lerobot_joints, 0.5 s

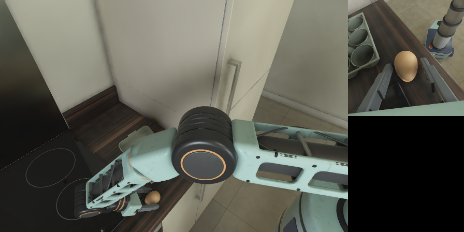R joints 16 80 7 58 -31 86 -19, 541 -217 15, -69 -27 -67, -37 93 0, 54. Torso joints 335. Camera 496 119 705, -7 -73 -68, -100 9 0
{"j1.pos": 16.3, "j2.pos": 80.2, "j3.pos": 6.9, "j4.pos": 58.0, "j5.pos": -31.4, "j6.pos": 86.4, "j7.pos": -19.1, "grip.pos": 68, "t1.pos": 334.8}

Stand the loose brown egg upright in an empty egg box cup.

{"j1.pos": 16.2, "j2.pos": 80.3, "j3.pos": 6.9, "j4.pos": 57.9, "j5.pos": -31.4, "j6.pos": 86.4, "j7.pos": -19.1, "grip.pos": 48, "t1.pos": 334.7}
